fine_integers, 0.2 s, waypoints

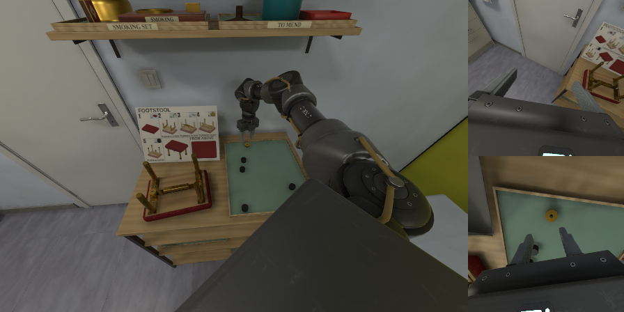R 589 -564 919, 0 1 -100, -27 -96 -1, 52. L 473 393 1266, 79 -17 -59, -27 -96 -9, 110. Base. Head -41 46. Camera 111 -53 1491, 52 -45 -72, -66 -76 0
58859,-56407,91867,-31004,4230,71,5229,47323,39271,126635,27250,-4393,14062,11000,0,0,0,-7146,8039

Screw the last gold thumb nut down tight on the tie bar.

60101,-58591,91117,-31058,4257,36,5229,47289,39342,126554,27248,-4396,14055,11000,27,0,7,-7135,8038
